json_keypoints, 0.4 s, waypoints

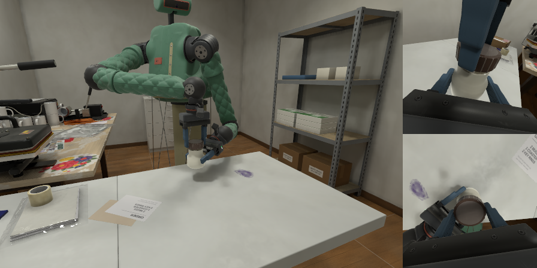R 559 429 887, 0 0 -100, 82 -57 0, 65. L 559 429 822, 94 -22 -24, -23 -97 0, 70. Camera 1238 801 1134, -86 -44 -26, -45 89 -2
{"right": {"points": [558.9, 429.3, 1006.7, 524.1, 453.0, 886.6, 593.6, 404.6, 886.8]}, "left": {"points": [445.8, 455.1, 851.5, 549.0, 385.0, 822.3, 569.3, 472.4, 822.4]}}

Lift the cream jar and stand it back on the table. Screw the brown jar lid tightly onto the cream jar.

{"right": {"points": [557.6, 429.6, 998.3, 529.0, 449.2, 878.2, 586.4, 409.2, 878.4]}, "left": {"points": [445.8, 455.2, 851.5, 550.5, 391.7, 822.4, 567.8, 465.8, 822.4]}}
